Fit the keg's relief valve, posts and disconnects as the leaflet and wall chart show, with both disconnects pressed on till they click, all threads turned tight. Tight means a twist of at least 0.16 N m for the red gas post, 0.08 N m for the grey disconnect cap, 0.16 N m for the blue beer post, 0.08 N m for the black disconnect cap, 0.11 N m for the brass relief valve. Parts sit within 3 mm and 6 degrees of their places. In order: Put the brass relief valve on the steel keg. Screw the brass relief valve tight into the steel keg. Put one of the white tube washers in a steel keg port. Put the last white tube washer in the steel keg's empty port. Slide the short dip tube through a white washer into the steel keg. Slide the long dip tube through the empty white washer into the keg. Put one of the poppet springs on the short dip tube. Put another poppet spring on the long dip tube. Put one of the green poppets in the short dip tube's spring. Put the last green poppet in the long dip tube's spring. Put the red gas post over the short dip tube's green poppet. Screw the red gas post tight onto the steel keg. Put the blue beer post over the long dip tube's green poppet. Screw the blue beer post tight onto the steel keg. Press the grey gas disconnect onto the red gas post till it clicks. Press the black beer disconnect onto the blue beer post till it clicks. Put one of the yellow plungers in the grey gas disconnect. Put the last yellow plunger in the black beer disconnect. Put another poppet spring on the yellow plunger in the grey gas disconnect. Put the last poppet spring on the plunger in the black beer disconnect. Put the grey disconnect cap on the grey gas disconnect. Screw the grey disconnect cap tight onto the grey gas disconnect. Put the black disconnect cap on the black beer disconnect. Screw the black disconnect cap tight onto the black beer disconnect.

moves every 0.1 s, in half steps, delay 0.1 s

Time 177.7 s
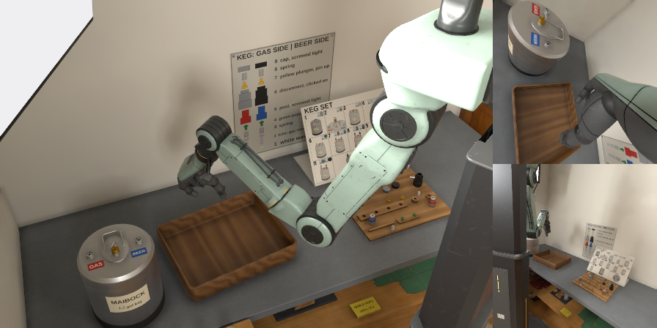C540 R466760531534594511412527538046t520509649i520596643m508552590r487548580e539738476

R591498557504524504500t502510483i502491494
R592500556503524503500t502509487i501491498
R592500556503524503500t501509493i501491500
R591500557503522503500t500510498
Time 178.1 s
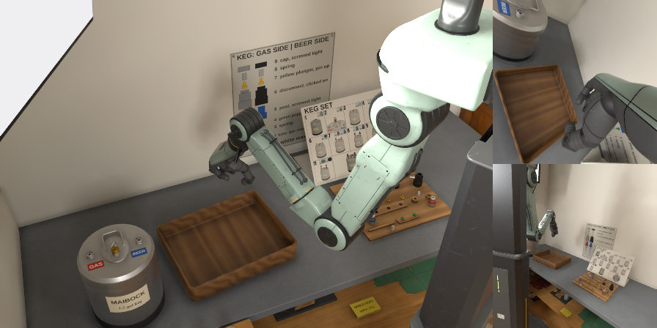C540 R487760543531595507419522555027t522522631i523584631m508552590r487548580e550741475

R591500557504522504500t500508499i501495500
R592500556504524504500t500505499i500495499
R592500556503524503500t500505499
R591500557503524503500t500505500i500499500
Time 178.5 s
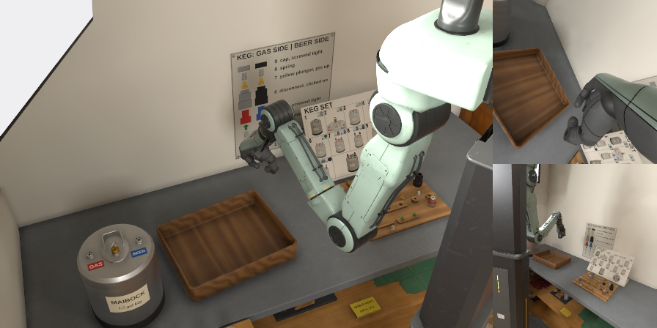C540 R507760556528596504430518569013t522532629i524576631m508552590r487548580e557742475

R591500557504524504500t500500499i500496499m500500499r500500499
R592500556504522504500t500498500i500499500m500501500r500500499
R592500556503522503500t500501500r500501500
R591500557503524503500t500503501m500500501r500500501
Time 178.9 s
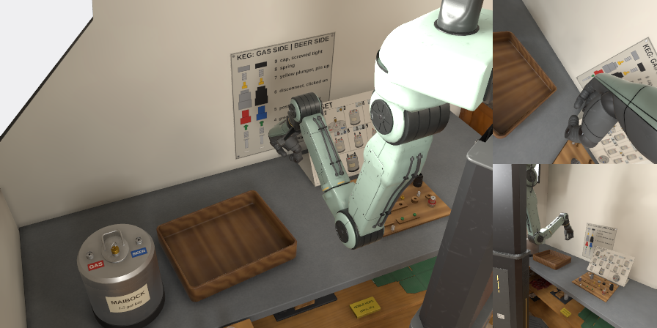C540 R528760568525597501443514581009t522535628i524573630m508552589r487548579e562742477

R591500557504524504500t500504500
R592500559506524503500t501502499i501496499m500500499r500500499
R592500556504524504500t500501500i500500501m500500499r500500499
R592498556504524504500t500501500i500499500
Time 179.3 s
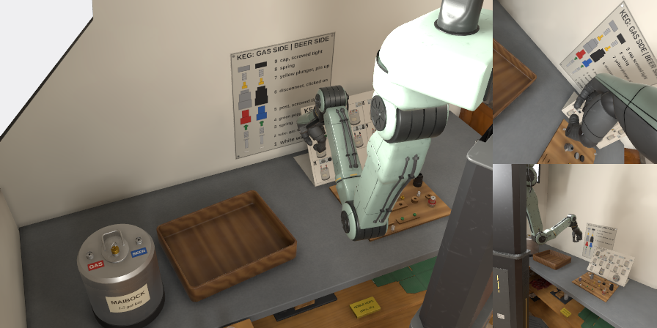C540 R549761581521598498458510590006t522538628i524573630m508552590r487548580e566741482

R591498557503522503500i500502500m500500501r500500501
R591500557503522503500i500501500
R591500557504524504500
R592500556504524504500
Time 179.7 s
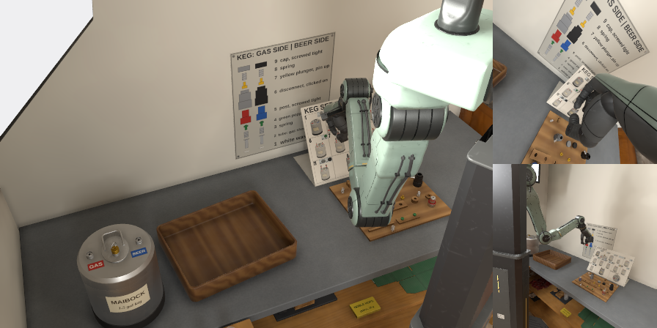C540 R569761594517599497474508596005t522539628i524573630m508553590r487548580e571738490

R592498556504524504500
R591498557504524504500
R591500557504524504500
R591500557506522503500
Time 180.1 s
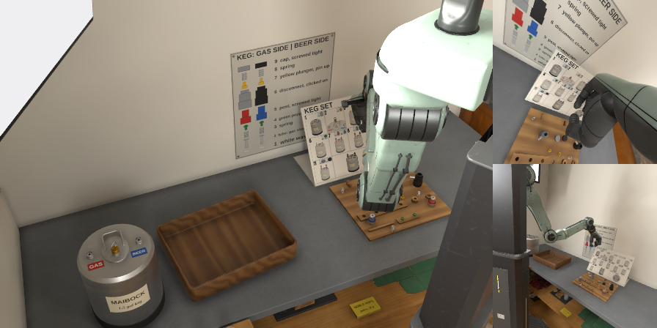C540 R592761608511599496495505600005t522539628i524573631m508553590r487549580e579733503

R591498557506522503500
R591498555504524504500
R592498556504524504500
R591500557504524504500
